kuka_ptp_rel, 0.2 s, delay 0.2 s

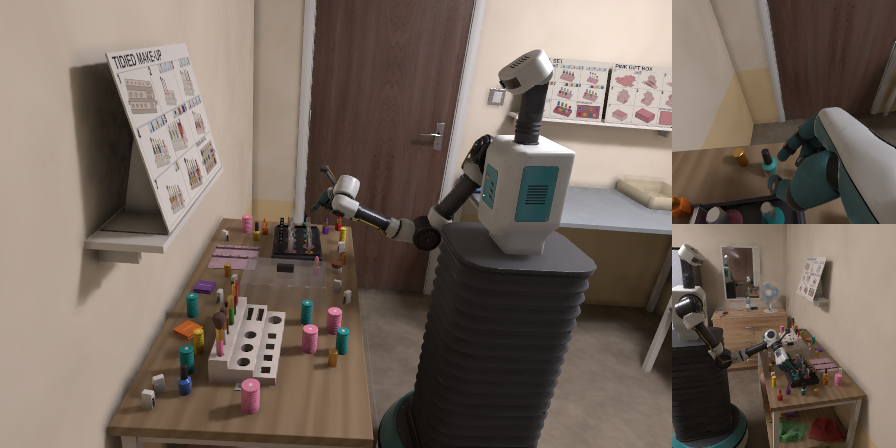R joints 26 6 90 -44 -87 116, 550 -415 124, 63 -25 -74, -35 -94 2, 8, tips 15 30 124, 15 64 126, 6 43 74, -10 40 66, -21 39 60. Torso joints 312. Base. Camera 602 1220 751, -8 -92 -39, -100 5 8

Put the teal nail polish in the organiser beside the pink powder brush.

GRIP(7.8)
SET_base({forward -0.6, left -2.4, turn_left -0.23})
